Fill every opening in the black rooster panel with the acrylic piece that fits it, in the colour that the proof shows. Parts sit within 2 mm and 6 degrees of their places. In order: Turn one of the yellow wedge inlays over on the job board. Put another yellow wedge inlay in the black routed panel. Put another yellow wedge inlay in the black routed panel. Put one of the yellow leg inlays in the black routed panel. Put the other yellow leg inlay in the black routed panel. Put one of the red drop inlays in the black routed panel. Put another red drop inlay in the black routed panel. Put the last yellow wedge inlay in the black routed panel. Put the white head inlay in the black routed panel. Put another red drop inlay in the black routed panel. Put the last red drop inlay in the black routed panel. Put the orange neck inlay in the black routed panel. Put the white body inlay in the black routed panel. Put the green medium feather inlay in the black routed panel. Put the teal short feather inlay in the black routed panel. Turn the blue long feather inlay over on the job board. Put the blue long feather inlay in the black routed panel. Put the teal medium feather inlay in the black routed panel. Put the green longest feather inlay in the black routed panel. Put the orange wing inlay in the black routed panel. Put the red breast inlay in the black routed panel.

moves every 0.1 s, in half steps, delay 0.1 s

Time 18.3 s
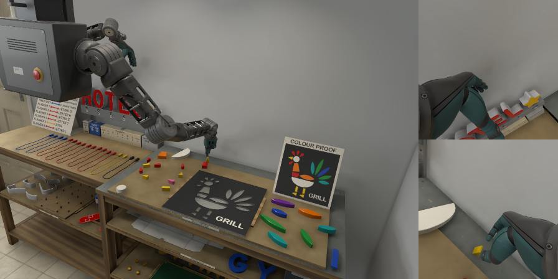C523 R511671607500600501525499597014t515526625i515567625m506544574r490540566e458604511 L390566654500600500458500409096t515512623i521394624m504394625r487393622e293547641

R498506499
hold
hold
hold
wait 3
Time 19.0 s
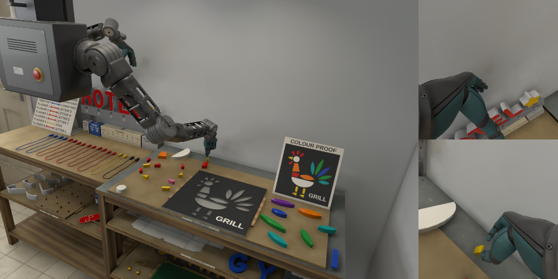C523 R510672607501600501525499597014t515526625i515567625m506544574r490540566e458604511 L390566654500600500458500409096t515512623i521394624m504394625r487393622e293547641

R501506498
R501512498
R501520498
R500522500498498499500
R500522500
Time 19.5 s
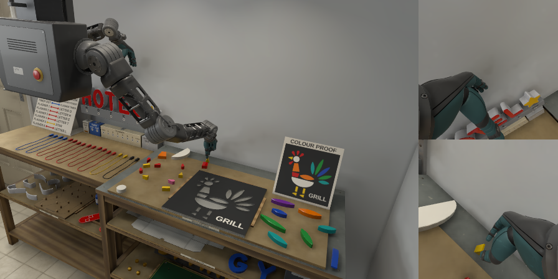C523 R511675607501600501525499597014t515526625i515567625m506544574r490540566e457604513 L390566654500600500458500409096t515512623i521394624m504394625r487393622e293547641

R499516502500500500500
R499510502
R500506500
hold
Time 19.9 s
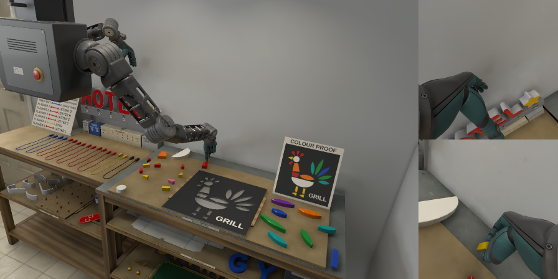C523 R511678607501600500524499597014t515526625i515567625m506544574r490540566e457604514 L390566654500600500458500409096t515512623i521394624m504394625r487393622e293547641

R500502500
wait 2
Rt500507500i500495500
hold
Rt500506500i500495500
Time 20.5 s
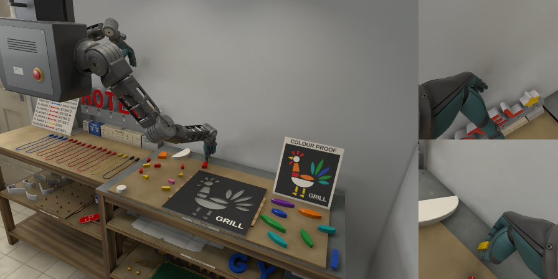C523 R511679607501600500524499597010t515529625i515565626m506544574r490540566e457604514 L390566654500600500458500409096t515512623i521394624m504394625r487393622e293547641

Rt500503500i500497500
Rt500505498i501495498
Rt500509497i501491497m500500497r500500497
Rt501510497i502491497
